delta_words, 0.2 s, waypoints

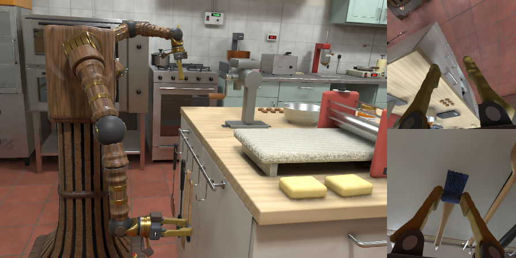R 6 599 963, 98 10 20, -20 0 98, 35. L -53 201 1757, 18 98 1, -2 0 100, 46. Camera 1199, 1 27 96, 100 -5 0

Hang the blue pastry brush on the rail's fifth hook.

R right 1 tipaway 0 open 25 L right 0
